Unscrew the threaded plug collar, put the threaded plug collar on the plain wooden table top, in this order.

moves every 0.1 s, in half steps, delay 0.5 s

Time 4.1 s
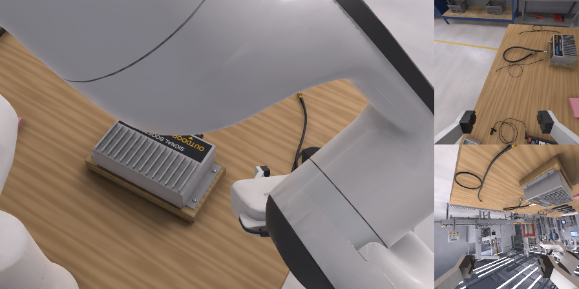C556 R529638335479553582402491481080e458525302 L422618455574566487475509404080e305523413

hold
R493502507496492498500
R482506520492478496494
R469512533487460492500
R459516542481448489492
R450516551477440487500
R447518553475436485495
R447520553475434485500
R449518554475434485496
R449520554475434485500
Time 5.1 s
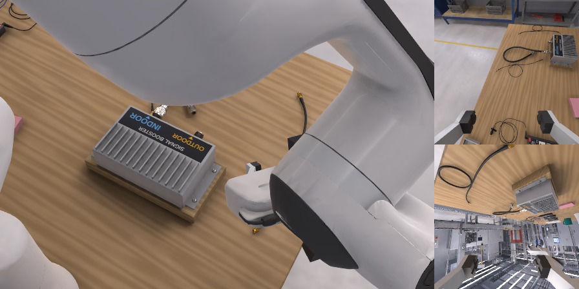C556 R523641342461562569411494455069e457525305 L422618455574566487475509403080e305523413

R449520554475434485495
R451522553475436485500
R451522553477436484495
R451524553475434485500
R454526553475434485496
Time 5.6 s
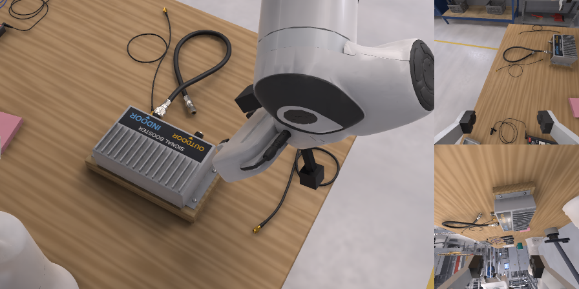C556 R509646356443579520453488412060e456525312 L422618455574566487475509403080e305523413

R454530553477436484500
R453530556478434486495
R453534556477434487500
R455538555475434485497e534536564
R457538551478438486500e529540565
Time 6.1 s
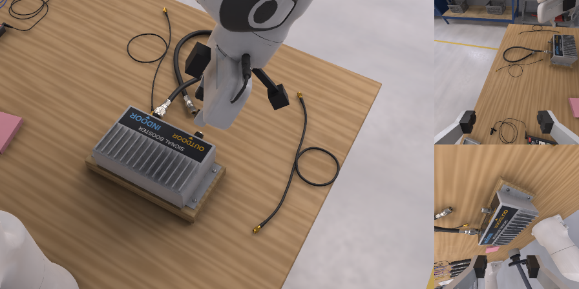C556 R495652371459585467511468406046e458527321 L422618455574566487475509403080e305523413

R462536547482446488500
R470532537485456488500
R477524527487466492500
R486516519492478496500
R492510510496488498497
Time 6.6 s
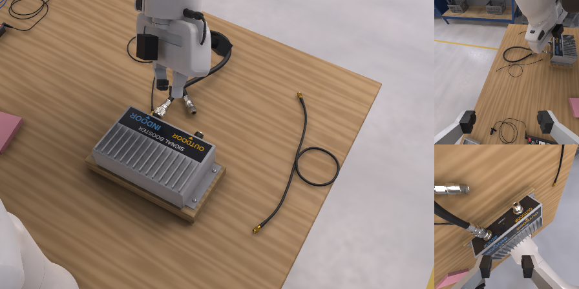C556 R483662386502576435556445438038e466535338 L422618455574566487475509403080e305523413

R496506505499494498500
hold
R500500500
R500500500500500500500
hold
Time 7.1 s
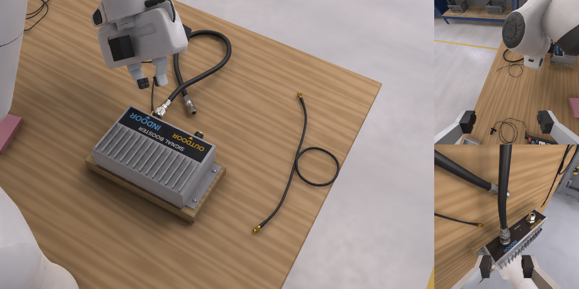C556 R477668393526568432567436462038e467542349 L422618455574566487475509403080e305523413

hold
R502500499
R503508491
R508518483
R511528473
R514532467
R511530471
R508522480500500500497
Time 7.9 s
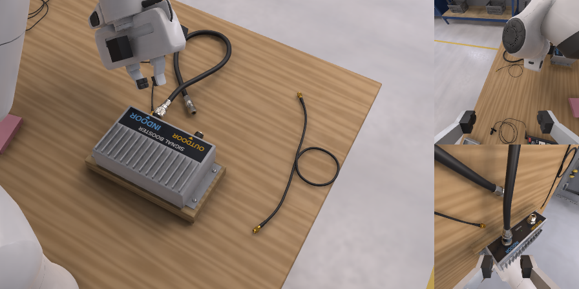C556 R477668393528568432567436462035e467543349 L422618455574566487475509404080e305523413

R505514487
R503508491
hold
hold
R500500500500500500468
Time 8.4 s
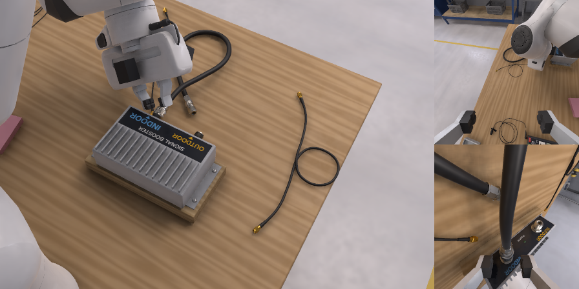C556 R480676386527568432567436462035e470545350 L422618455574566487475509403080e305523413

hold
hold
hold
hold
hold
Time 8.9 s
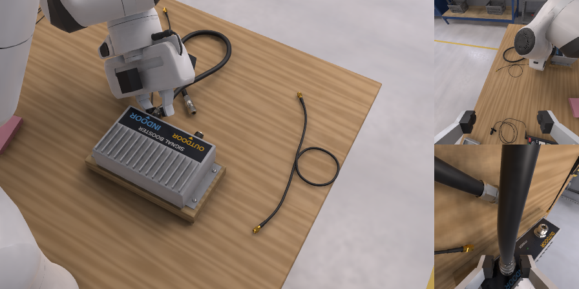C556 R480677384527568432567436462025e470545349 L422618455574566487475509404080e305523413

R498502501515500526500
R497504502530500552500
R496504501540500570500e533472424
R494504502544500579500e548486421 L500500500
R494502502546500582500e562504424
R495502503547500580500e578524426
R495502503541502571500e586544427
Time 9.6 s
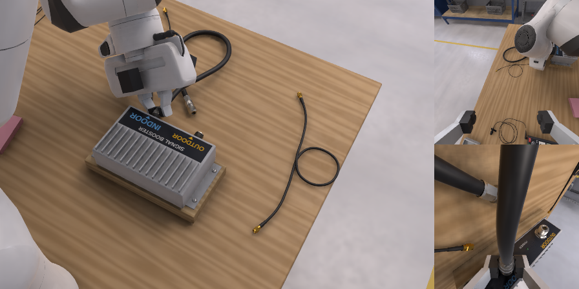C556 R480677385518576437575448458019e472541343 L422618455574566487475509404080e305523413

R495500503536502560500e582556432
R497500502529502546500
R497500502520502533510
R497500502510502518509
hold
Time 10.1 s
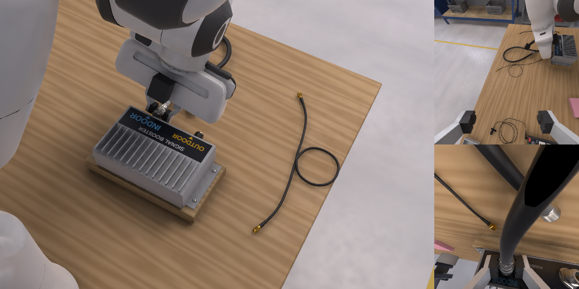C556 R479678385453584474583532454019e491544322 L422618455574566487475509403080e305523413

hold
R502500499497500495500
R502502499485500474500
R502502499471500450500
R503502498461498432500
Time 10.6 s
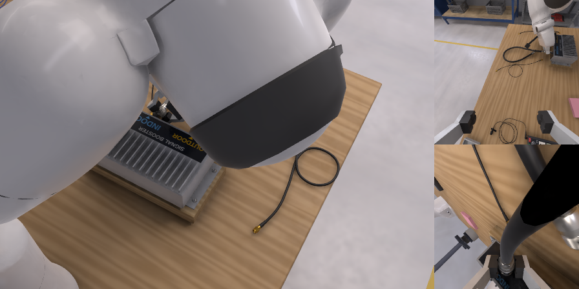C556 R479677386428568489567565463028e501553313 L422618455574566487475509404080e305523413

R505500497456498421500 L500500500
R503498498454498415500e413468578
R504496499454498415500 L500500500
R504498499458498424500
R504496502464496433500
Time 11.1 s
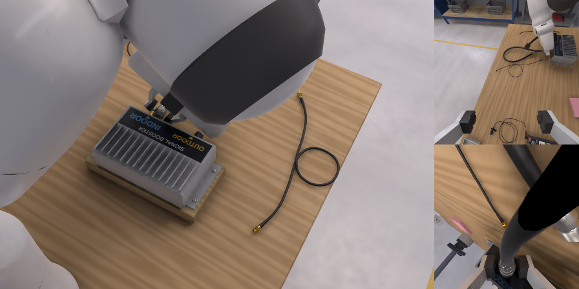C556 R479678385447582477580539454028e488543324 L422618455574566487475509403080e305523413

R503498501471496450500
R500498500479498466472
R502500499490498482500
hold
R500500500
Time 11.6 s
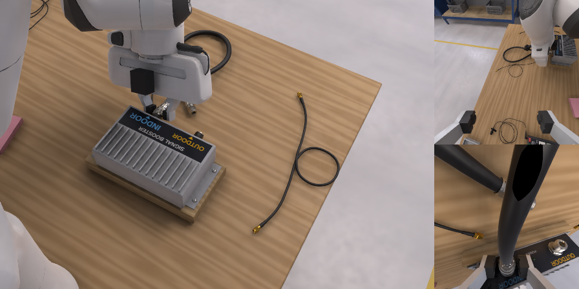C556 R480678385510580441578457455028e472542344 L422618455574566487475509404080e305523413

R498500501502500503500
R498502501514500524500
R497502502528498551500
R496504501539500568500e534474426
R494502502543500577500
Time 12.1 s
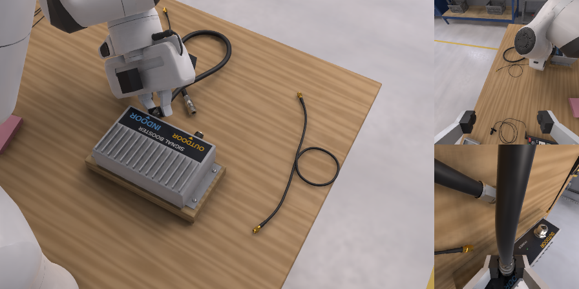C556 R481677384528568432567436462019e470544350 L422618455574566487475509403080e305523413

R494502502545500581500
R495502503545502581500e578524426
R495500503542502573500e590544427
R495500503537502562500e584554431
R497500502527502547500
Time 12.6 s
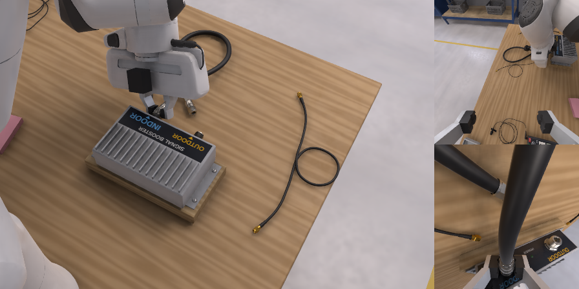C556 R480678385494587451585478452019e477539335 L422618455574566487475509403080e305523413

R497500502520502533510
R498500501511502517509
hold
hold
R500500500497500495500
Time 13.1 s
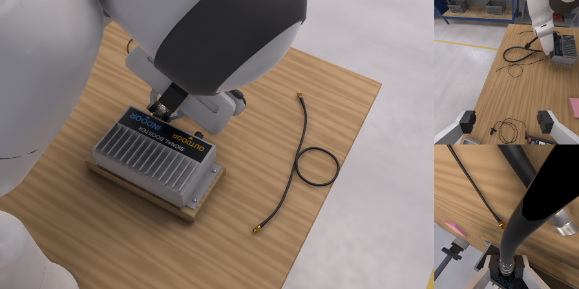C556 R479678385436575484573554459019e497550316 L422618455574566487475509403080e305523413

R502502499485500474500
R502502499472500451500
R502500499461500432500
R503500498453498420500e402450581
R504498499453498416500e415472577
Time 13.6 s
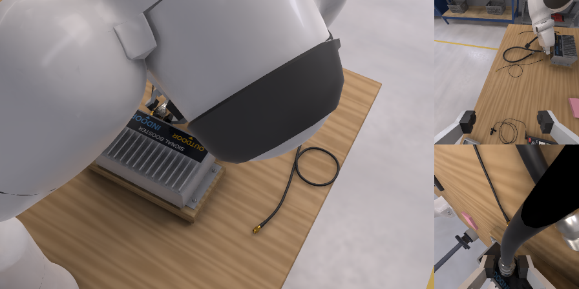C556 R479678386428569489567564462028e500552314 L422618455574566487475509404080e305523413

R503498498456498417500e434492574
R504496499458496424500
R504496499462496434500
R503498501472498449500
R501498502481498465472
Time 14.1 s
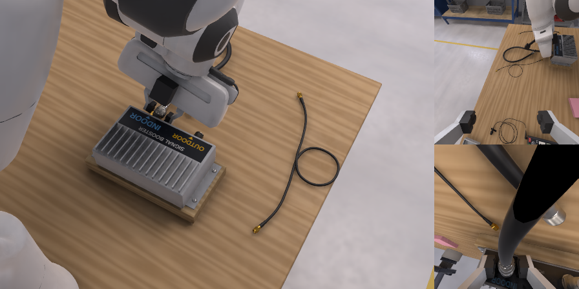C556 R480678385473588461587504450028e478539333 L422618455574566487475509404080e305523413

R500498500490498482500
R500500500
hold
R500502500501498504500
R498502501512498525500
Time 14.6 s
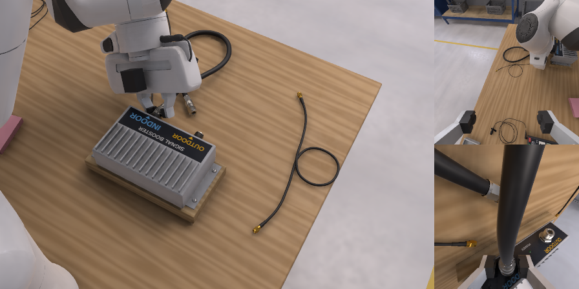C556 R481678385523571434569440460028e470544349 L422618455574566487475509404080e305523413

R496504501529500550500
R496504501539500568500
R494504502543500577500e546486425
R494502502545500581500e565504425
R494502502547500580500
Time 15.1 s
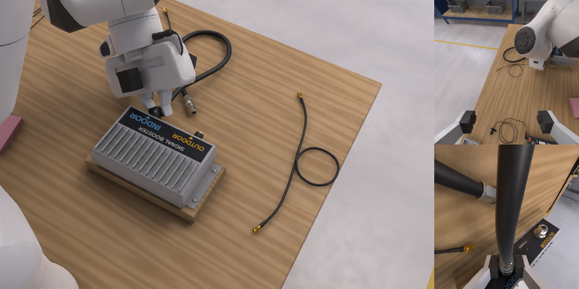C556 R481677385525570434569439461019e470543347 L422618455574566487475509404080e305523413

R494502502542502573500
R494502502535502563500
R497500502527500547500
R497500502520502533500
R497500502511502517500
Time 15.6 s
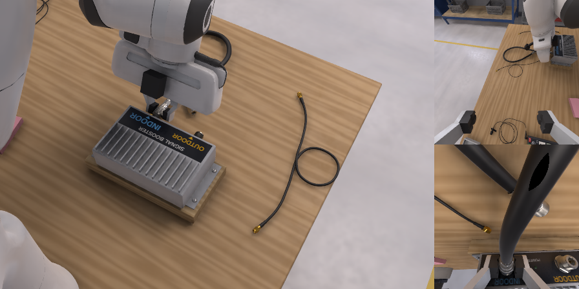C556 R480678385466588466586515452019e485541327 L422618455574566487475509403080e305523413

hold
R498502501
hold
R497502499500500500510
R497502499500500500509
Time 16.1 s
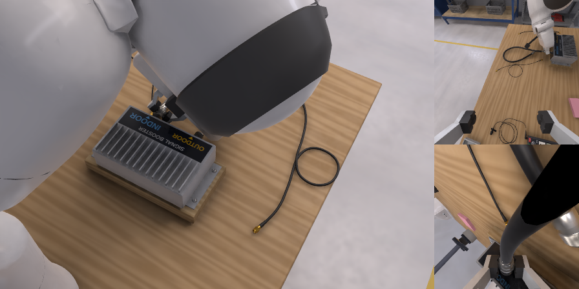C556 R479677386428569488567564462019e499551315 L422618455574566487475509404080e305523413

hold
hold
R501500502499500496500
R503500501485500474500
R503500498471500450500e435448551
R501500497461498432500e412442567
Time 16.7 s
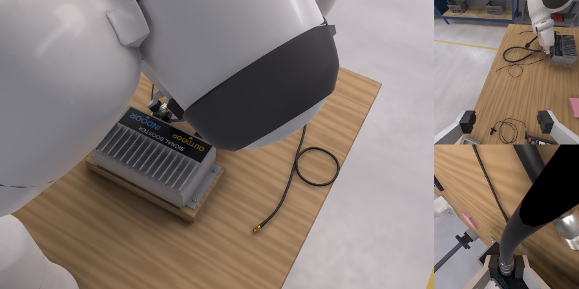C556 R479677386428568488567564462028e499551315 L422618455574566487475509403080e305523413

R503502498456498421500e405452577 L500500500
R504498499453498416500e411470579
R504498499454498418500e432492575
R504496499460498423500e453510570
R504496499464498433500
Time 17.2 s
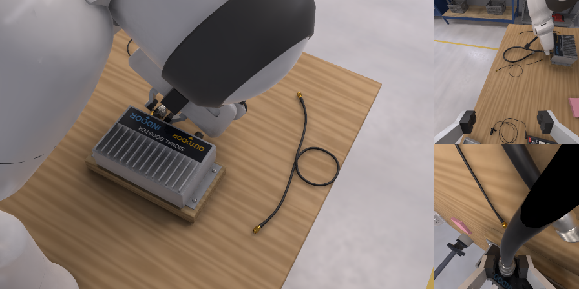C556 R479678385447582477580539454028e487542325 L422618455574566487475509404080e305523413

R503498501472496449500
R500498500481496465472
R500498500490498482500
hold
hold
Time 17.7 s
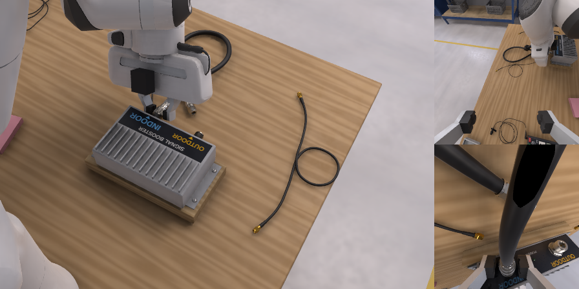C556 R480678385510580441578457455028e471541344 L422618455574566487475509404080e305523413

R500500500501500504500
R498502501512500525500
R497504502526500550500
R497504502539500568500
R495504503544500579500e544484426 L500500500
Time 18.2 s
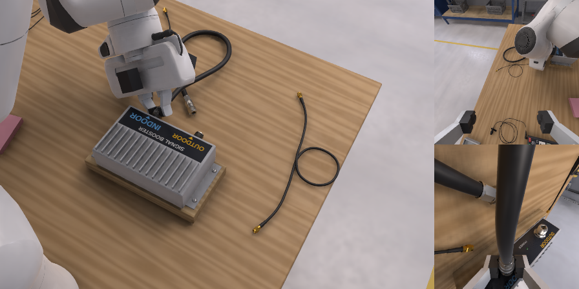C556 R481677385528569433567436462019e469544350 L422618455574566487475509403080e305523413

R495502503545500581500e563502429
R495502503546502578500e578522430
R495502503541502571500e587540432
R495500503535502563500
R497500502528502549500
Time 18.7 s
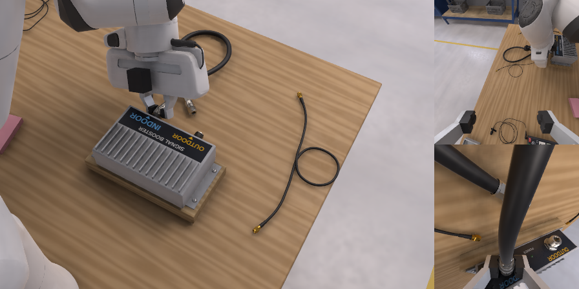C556 R480678385494587451585479452019e475539335 L422618455574566487475509403080e305523413

R497500502520502533510
R497500502510502515509
R498500501503502505500
hold
R502502499497500495500
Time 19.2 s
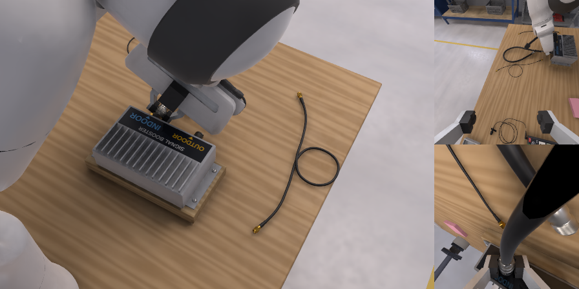C556 R479677385436575483573554459019e496549318 L422618455574566487475509403080e305523413

R500502500485500474500
R502502499472500451500
R503500498461500432500
R503500498455498419500 L500500500
R503498501453498416500e415474574
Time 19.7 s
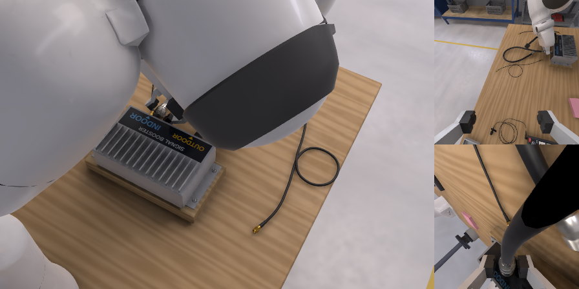C556 R479677386428568489567564462028e499551316 L422618455574566487475509404080e305523413

R504498499454498418500e438496569
R506498498457496423500e457512568
R502496499464496433500 L500500500
R502498499472498449500
R503498501481498465472
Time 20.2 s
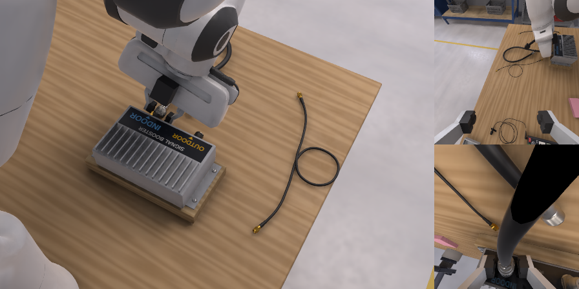C556 R480678385473588462587505450028e477539334 L422618455574566487475509403080e305523413

R503498501490498482500
hold
hold
R498500501502498503500
R498502501514498524500
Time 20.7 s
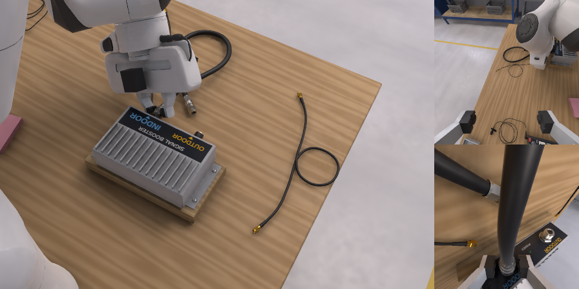C556 R481678385524571434569440460028e469544349 L422618455574566487475509403080e305523413

R497502502528500551500
R496502501537500569500
R494502502543500577500e543484428
R494502502545500581500e563502429
R494500502545500581500e577520431
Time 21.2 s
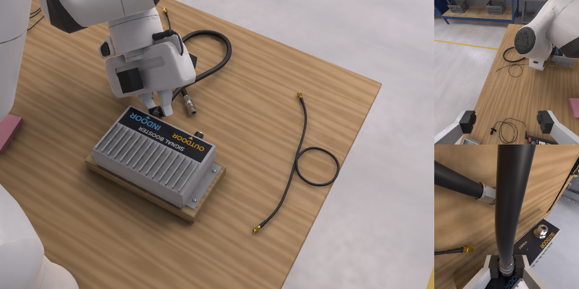C556 R481677385525571434569439461019e469543347 L422618455574566487475509404080e305523413

R494500502542502573500e583536434
R497500502537502562500e581548438
R497500502527502547500e564546452
R497500502519502531510e544536465
R498500501510500515509
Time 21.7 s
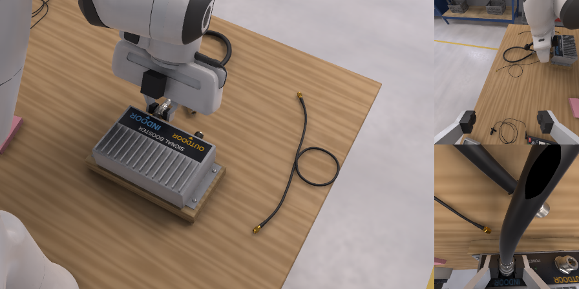C556 R480678385466588466586515452019e484541328 L422618455574566487475509403080e305523413

R498500501503500505500
hold
R500500500498502497500
R502502499486500476500
R503502498471500450500
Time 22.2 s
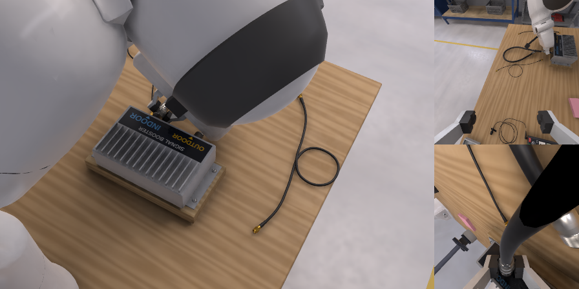C556 R479677386429569488567563462019e498551316 L422618455574566487475509404080e305523413

R501500497460498430500
R503500498456498421500
R504498499454498418500
R504498499453498416500e438496569
R503496501457496423500e458512567
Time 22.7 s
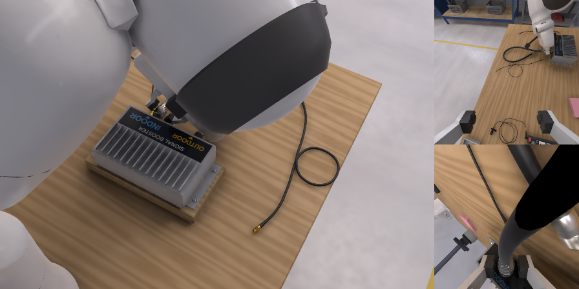C556 R479678386437576483574552458028e491545322 L422618455574566487475509403080e305523413

R503498501464496433500e471522563
R504498499472498449500
R502498499481498465472
R500498500490496482500
hold
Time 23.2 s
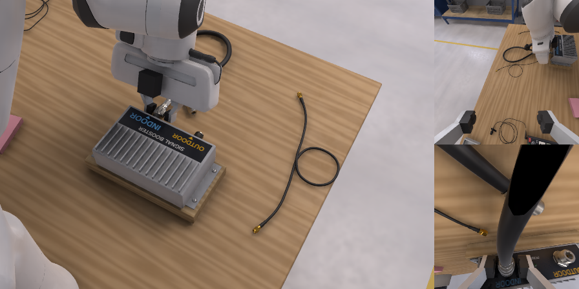C556 R480678385500585447583470452028e472540342 L422618455574566487475509404080e305523413

hold
R500500500500500500500
hold
R500500500502500503500
R498502501512500525500
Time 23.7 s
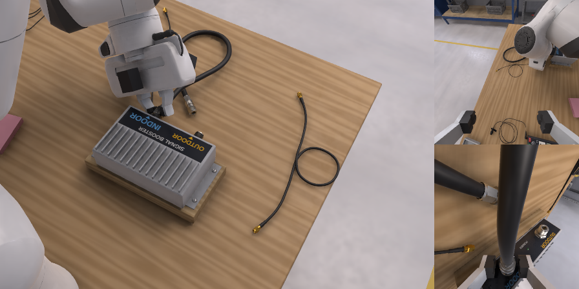C556 R481677385528568432567436462020e468544350 L422618455574566487475509403080e305523413

R497504502528500551500
R496504501539500568500
R494502502543500577500
R494502502545500581500e561502430
R495502503545502581500
R494502502542502573500
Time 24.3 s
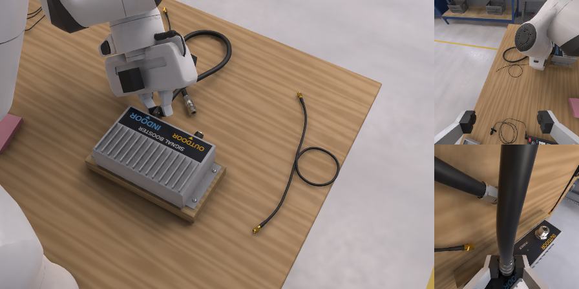C556 R481678385518576438575448458019e470541344 L422618455574566487475509404080e305523413

R495500503537502562500
R497500502527502547500
R497500502519502531500
R498500501510502515500
hold
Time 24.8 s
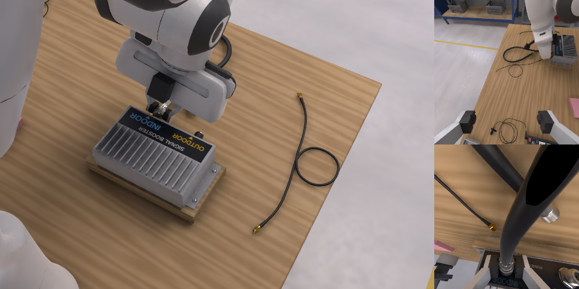C556 R480678385453584474583532454019e487543325 L422618455574566487475509403080e305523413

hold
R498500501500500500510
R498500501500500500509
hold
hold
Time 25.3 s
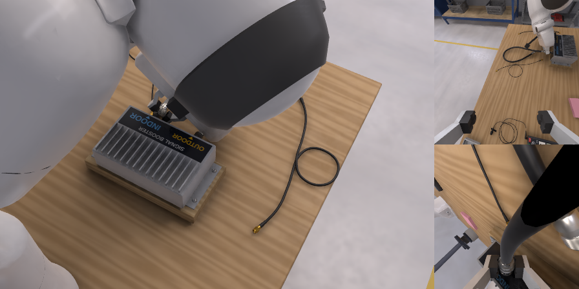C556 R479677386428569488567564463019e497550318 L422618455574566487475509404080e305523413

R500502500498502497500
R502502499486500476500
R503502498472500451500
R502500499461500432500e412446562
R503500498455498419500e409458569 L500500500
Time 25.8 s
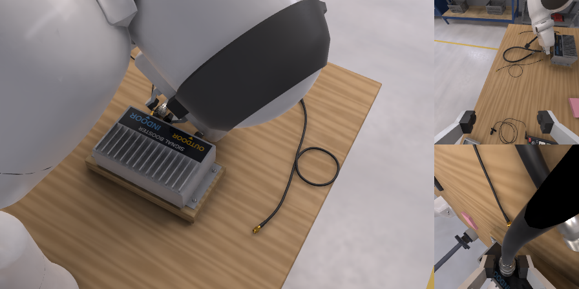C556 R479677386428569488567564463028e497550318 L422618455574566487475509403080e305523413

R503498498453496416500
R503498498454498418500
R504498499457498423500
R503498501464496433500
R503496501472496449500
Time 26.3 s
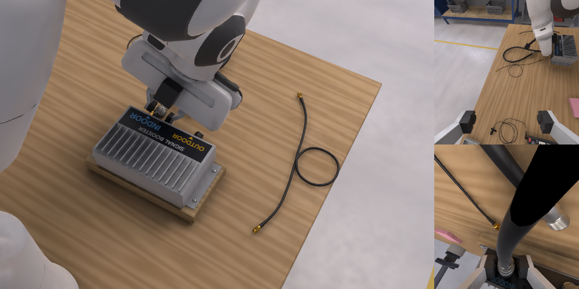C556 R480678385466588466586514451028e480540331 L422618455574566487475509404080e305523413

R503496501481496465472
R501498502490498482500
hold
R500500500
R500500500502500503500
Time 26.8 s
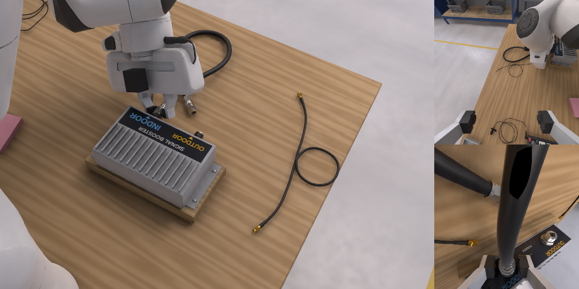C556 R481678385522573435571443459028e468542348 L422618455574566487475509404080e305523413

R498502501514500524500
R497504502529500550500
R496504501539500568500e534474429
R494504502543500577500e547484427 L500500500
R494502502545500581500e558500432
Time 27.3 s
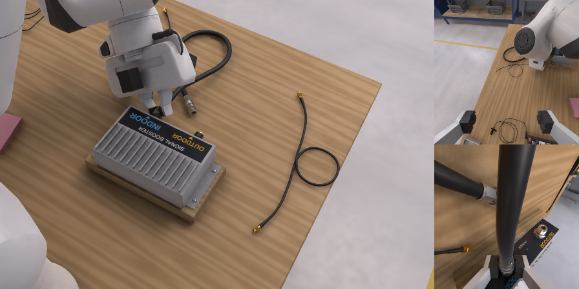C556 R481677385527569433567437462019e467544350 L422618455574566487475509403080e305523413

R494502502547500580500e574518435
R494502502542500573500e583536437
R495500503535500563500e582546442
R497500502527502547500
R497500502519502531510
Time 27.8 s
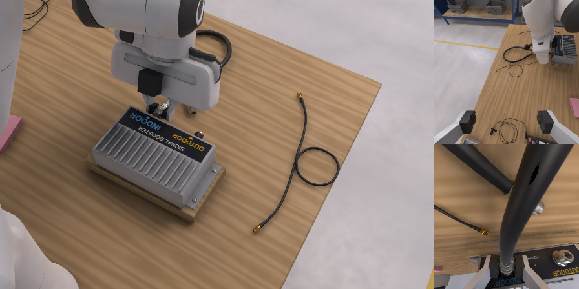C556 R480678385473589462587506451019e478539332 L422618455574566487475509403080e305523413

R498500501510500515509
R498500501503500505500
hold
R500500500498502497500
R502502499485500474500
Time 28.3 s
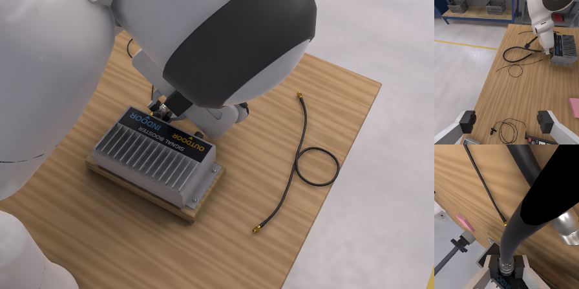C556 R479677386430570487568562462019e496549318 L422618455574566487475509404080e305523413

R502502499471500450500
R502500499461498432500
R505502497456498421500
R503500498453498416500e418476568
R502498499453498416500e438496566
